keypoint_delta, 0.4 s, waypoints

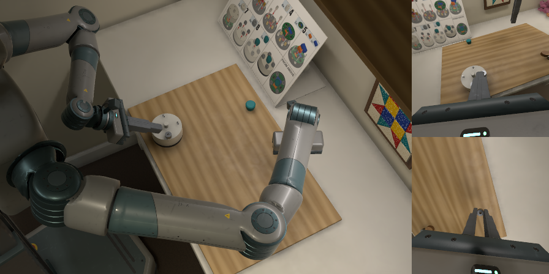R 210 1444 763, 0 100 0, 100 0 0, 19. L -182 1435 896, 76 62 19, 24 0 -97, 0. Base. Camera 1534, -2 86 52, 100 2 0

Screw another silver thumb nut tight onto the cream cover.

R347496583509500482489501516 L500500500 B500500500
